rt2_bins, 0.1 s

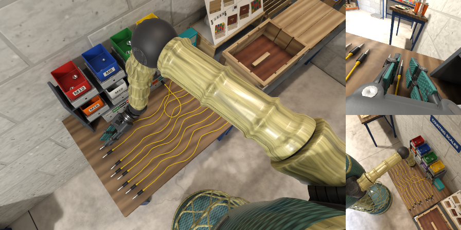R 744 64 46, 9 89 -44, 99 -10 -1, 25. Camera 306 33 984, 29 -28 -92, -72 -70 -2

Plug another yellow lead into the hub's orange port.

0 127 128 124 128 128 128 199
